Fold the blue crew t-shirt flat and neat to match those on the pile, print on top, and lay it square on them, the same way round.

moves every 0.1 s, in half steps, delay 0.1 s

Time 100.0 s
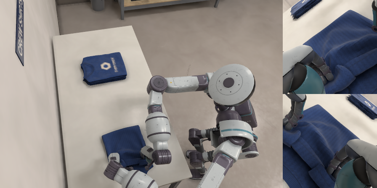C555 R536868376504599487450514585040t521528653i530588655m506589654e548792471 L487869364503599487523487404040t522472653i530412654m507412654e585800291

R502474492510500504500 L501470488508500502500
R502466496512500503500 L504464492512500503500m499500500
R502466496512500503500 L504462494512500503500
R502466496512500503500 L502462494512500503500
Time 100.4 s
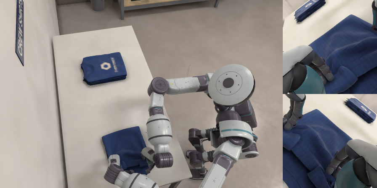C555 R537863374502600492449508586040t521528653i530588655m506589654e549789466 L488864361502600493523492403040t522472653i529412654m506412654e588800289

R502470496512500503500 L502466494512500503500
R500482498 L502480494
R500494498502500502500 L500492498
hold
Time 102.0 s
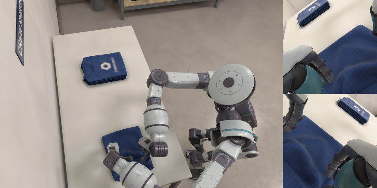C555 R531857388503600490456510589018t522541652i530579653m506581654e547786480 L485858378503600491525490404028t522465653i529417655m506417654e579796296

R498516506496504498500t501513497i500492498m500496499 L500520506i500504500m500504500e492502506
R498528500t500501501i500497500m500497500 L498528500t500497500i500505500m500505500
R502538498t499500501i500497500m500495500 L500540500i500502500m500501500
R500538498t500498501i500501500m500499500 L500538500t501488497i500507498m500503499
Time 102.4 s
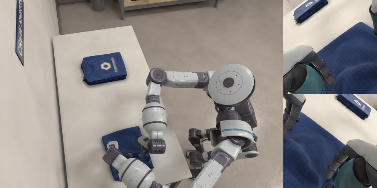C555 R530860390504599487459514590011t522545652i530575654m506578654e547789484 L485862380504599487525486404018t522462653i529424655m506423654e577796298

R500528500t501510497i500494498m500497498 L500530500t500499500i500501500m500501500
R500516502t500499500i500500501m500499500 L500518500
R500510502t500501500i500501500 L500510500t500494498i500505499m500503499
R500512500t500506499i500497499m500498500 L500510500t500501500i500499500m500501500
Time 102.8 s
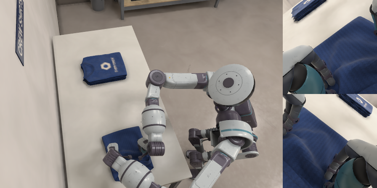C555 R530866390504599487459514590006t522547652i530572654m506575653e546792483 L485868380504599487524487404012t522458653i529426654m506425654e576799298

R500512498t501514495i500492497m500495498 L500510500t500498500i500502500m500501500
R500512500t499495501i500501501m500500501 L500512500t501493498i500505498m500503499
R500510500m500502501 L500510500t501490497i500507498
R500510500m500502501 L500510500t500496499i500502499m500502499
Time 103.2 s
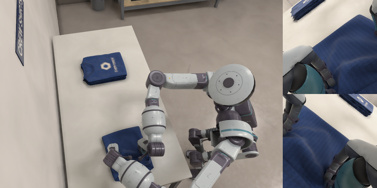C555 R530869390504599487459513590000t522552650i530570653m506572653e546793483 L485870380504599487524487404005t522454652i529430653m506427654e576800298

Rt500496501 Lt499503501i500498501m500499500
Lt499504502m500499501
Lt500504501i500498501m500499501
Lt500503501i500498501
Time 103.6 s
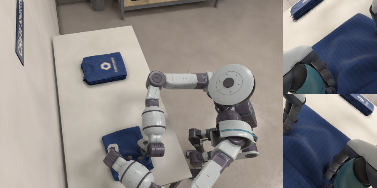C555 R530870390504599487459514590011t521542653i530573654m506574654e546794483 L485871380504599487524487404002t522452651i529431653m506428653e576800298

Ri500502500
Ri500502501m500501501 L500502500t500502501
R500504500 L500504500
R500506500 L500506500i500499501
Rm500501500
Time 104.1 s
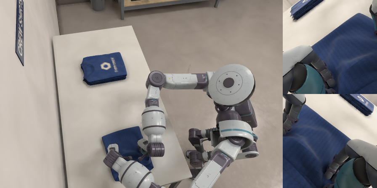C555 R531870390504599487459514590012t521542653i530574655m506574655e546794483 L485872380504599487525487404006t522456653i529430654m506428654e576801298

Lt500501500
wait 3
R500504500 L500504500
R500506500i500501500 L500506500
hold
L500506500
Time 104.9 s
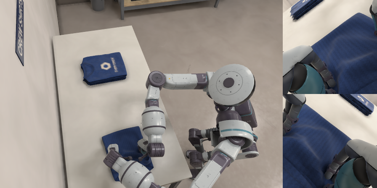C555 R531871390504599487459513590012t521542653i530574655m506574654e546794483 L485872380503599487525487404006t521456653i529431654m506428654e576801298

hold
Rm500502501 Lm500500501
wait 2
R498506500 L500506498
L500508498
Le498492502
hold
Rm500502502
hold
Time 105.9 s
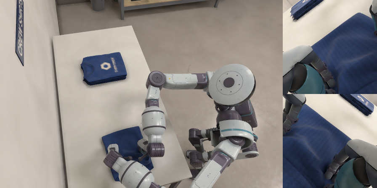C555 R530871390504599487459513590012t521542653i530574654m506574654e546794483 L485872380503599487525487404006t521456653i529432654m506429654e576800298

Rm500503502
Rt500498500i500504500m500505501
R500506498i499505500m500506501 Lt500501500i501496500m500498500
R502506496 L500508494
R502506496t500496501i500507501m499509502 L502506492t500505501i500491501m500494501
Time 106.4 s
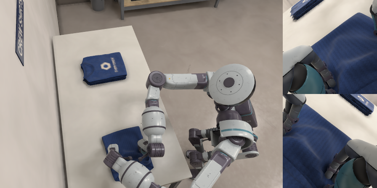C555 R531871390504599487459513590015t521540653i529576654m506575654e546794483 L485872380503599487525487404006t521457653i530431653m506429654e576800298

R502506494i500505501 L502506492t500503501i500494502m500496501
R502506494t500493500i500508501m500511501 L502506492t500507501i500491502m500493501
R502506494502500500500t500498500i500505501m500507502 L502508492502500500500t500504500i500493501m500496500
R502506494504500502500t500495499i500507500m500509501 L502508492t500507500i500490501m500493500
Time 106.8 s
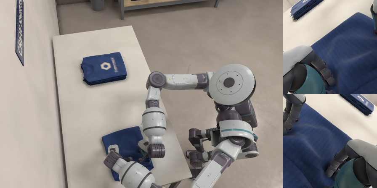C555 R531871388504599487459513590026t521536653i529582655m506582654e546794481 L485872379503599488525487404017t521461654i530425654m506423654e577800297

R502506494t500497500 L502508492502500500500t500501500i500493501m500496501
R502506494502500500500t500493500i501508500m500510501 L502508492502500500500t500503500i500490501m500494501
R500506496502500500500 L502508494502500500500i500491501
R500506496t501491500i501508500m500510501 L502508494502500500500t500507500i501488501m500492500
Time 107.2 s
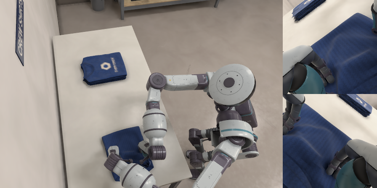C555 R532871387503599490459511590036t521531653i530588654m506588654e547794479 L485872377503599490525489404025t521464653i529419654m506418654e579801296

R500506494502500500500t501494500 L502508494502500500500t500505500i501491501m500495500
R500506494502500500500t500493500i500508500m500510501 L502508494t500507500i501489501m500493500
R502506494t500497500i500507500m500509501 L502508494502500500500t501506500i500490501
R502506496502500500500t500497500i500507500m500509501 L502508494t501509500i500487501m500493501
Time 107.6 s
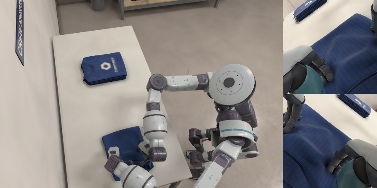C555 R532871386503600491459509591051t522524653i530595654m506595654e547794476 L486872376502600492525491404038t521471653i530412654m506411654e580801295

R502506496t500496500i500507500m500508501 L500508494i500489500
R500508494t500495500m499508501 L500508494t500509500i500487500m500493501
R500508494500500500500t500494500i500505501m499507501 L500510494500500500500t500507500
R500506496t500494500i500505501m499507501 L502510494t500510500i500488500m499492500
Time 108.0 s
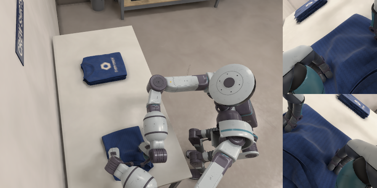C555 R533871385502600493459508591061t521519653i530601654m506601654e547794474 L486872375502600493525492403055t522479653i530404654m506404655e581802294

R502506496500500500500t500494500i500505500m500507501 L502510494i500489500m499493500
R502508494500500500500t500493500i500505500m500507501 L500508496500500498500t500509499i501488499m500491499
R502508494t500493500i500505500m500507501 L500508496t500502500i501489500
R500506494500500500500t500493500i500505500m500507501 L500510494500500500500t500501501i501489500m500493500
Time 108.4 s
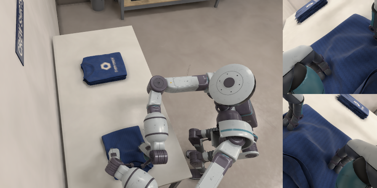C555 R533871384502600494459506591073t521513653i530605655m506606654e547794473 L486872374502600494525494403074t522489653i530394654m506395654e582802293

R500506494t500494500i500505500m500507501 L502508494500500500500t500501501i500490500m500493500
R502508494t500497500i500505499m500506500 L502508494t500502500
R502508496t500497500i500505499m500507500 L500508494t500503500i500492499m500495500
R502506496t500499500i500504500 L500508494t500503500
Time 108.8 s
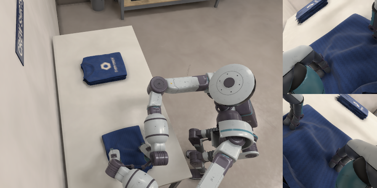C555 R534871383501600495459505591084t521507653i530611654m506611654e548793471 L487872372501600495525495403083t521490653i530387654m506387653e583803292

R500506494500500500500t500499500i500504500m500506500 L502508494t500504500i501495500m499497501
R500506494t500498500i500504500m500506500 L502508494500500500500t500505500i501495500
R502506494i500503500 L500508494t500506500i501496500
R502506494t500496500i500504500m500505501 L500508496t500507500i501496500m500498501
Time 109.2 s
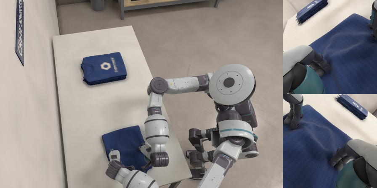C555 R534871382501600496459504591090t521505653i530616654m506616654e548793469 L487872371501600496525496403091t522494653i530383654m506383654e584803291

R502506494t500497500i500502500 L500506496t500506500
R502506494t500495500i500503500m500505501 L502506494i500496500m500498501
R502506494t500497500m500503501 L502508494t500503500i500495500m500497500
R502506494t500495500i500504500m500505500 L502508494t500503500i500495500m500497500
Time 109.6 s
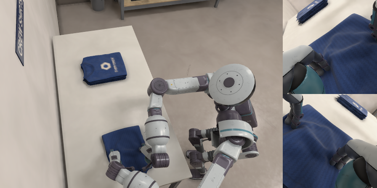C555 R535871380501600496459504591099t521500653i530619654m506620654e548794468 L487872370501600496525496403101t521501653i530379654m506380655e585803291

R500506494t500497500m500503500 L500508494t500503500i501496500m500497500
R500506494500500500500t500495500i501504500m500505500 L500508494500500498500t500503500i501496499m500497500
R502506496t500498500i501502500m500503500 L502508494t500503500i500496499m500497500
R502506494t500496500i500504500m500505500 L502506492t500504500i500495499m499496500
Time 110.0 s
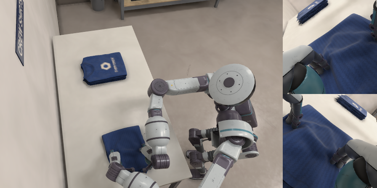C555 R535871379501600497459503591109t521495653i530624654m506624654e549794466 L488872369501600497525497403109t521505653i530376654m506376654e586804290

R502506494i500502500m500503500 L502506494
R502504494t500495500i500504500m499505501 L502506494t500503499i500495499m500496500
R502504494t500498500i500502500m500503501 L500506494
R502504494t500496499i500504498m500505500 L500506494t500504499i500496499m500496501
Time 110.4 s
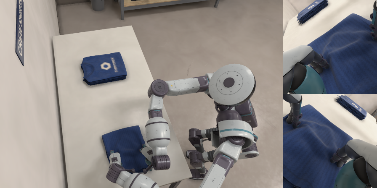C555 R536871378500600497459503591118t521490653i530628654m506629654e549794465 L488872367501600497525497403118t521509653i530370653m506371654e587804290

R502506494i500502499m500504500 L500506496i500498499
Ri500501500 L500506496i500500499
Ri500499501 L500506498i500502500
Rm499500500 Li500503501m500501500
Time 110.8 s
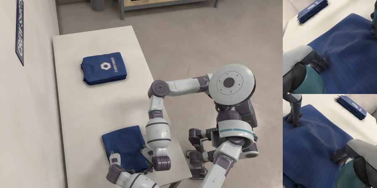C555 R536871377500600497459503591119t521487652i530631653m506632654e549794464 L488872367501600497525497403119t521513652i530368652m506368655e587804289

Li500506502
Rm500499500 Li500508502m500502500
Ri500499500 L500506500i500509503
Rm500498501 Li500508503m500503501
